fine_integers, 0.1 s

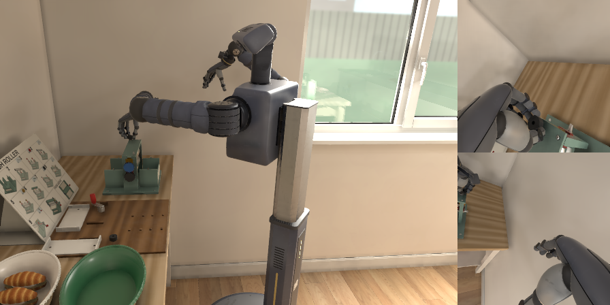R 456 -336 418, 0 0 -100, 100 0 0, 96, tips 15 -12 123, 21 106 124, 4 106 125, -13 107 122, -28 104 102. L 711 -1 200, 2 3 -100, -100 -3 -2, 17, tips 16 -29 124, 20 -61 125, 4 -62 125, -12 -56 122, -28 -58 109. Base. Camera -499 1188 731, 46 -82 -34, -86 -50 4
45580,-33649,41751,22219,22208,9,9600,1493,-1206,12305,2111,10566,12424,395,10633,12532,-1255,10669,12162,-2815,10436,10223,71060,-134,19983,-22296,21705,100,1732,1555,-2914,12381,2048,-6080,12492,370,-6211,12533,-1219,-5584,12180,-2790,-5770,10938,0,0,0

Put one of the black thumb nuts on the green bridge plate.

45621,-33597,41645,22220,22207,-5,9600,1492,-1200,12307,2112,10562,12425,393,10631,12533,-1256,10666,12164,-2815,10434,10224,71032,-89,19980,-22312,21702,117,398,1545,-2988,12360,2052,-6032,12446,417,-6162,12489,-1220,-5661,12181,-2783,-5766,10940,-8,0,0
